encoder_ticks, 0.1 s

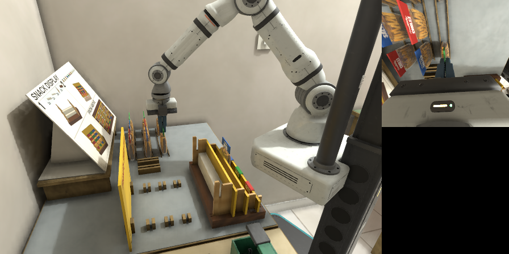R joints -47 36 99 0 45 72, 434 409 109, 0 1 -100, -42 -91 -1, 2. Torso joints 495. Base. Camera -288 836 537, 70 -55 -45, -62 -79 0
1508,2454,3179,2050,2554,2870,2,495,0,0,2048

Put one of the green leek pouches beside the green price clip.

1508,2412,3165,2050,2610,2871,0,495,0,0,2048
